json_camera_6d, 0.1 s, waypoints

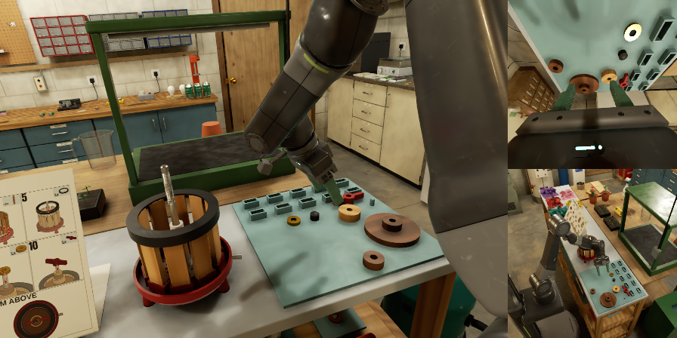R 163 50 676, 49 72 49, -35 -35 87, 66. Base. Camera 471, -7 -91 -41
{"arm": {"position": [0.163, 0.050, 0.676], "rotation": [-0.794, 0.602, -0.082, -0.354, -0.348, 0.868], "gripper": 0.066}, "base": [0.000, 0.000, 0.000]}

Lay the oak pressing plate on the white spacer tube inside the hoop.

{"arm": {"position": [0.222, 0.063, 0.690], "rotation": [-0.711, 0.696, -0.100, -0.441, -0.331, 0.834], "gripper": 0.066}, "base": [0.000, 0.000, 0.000]}
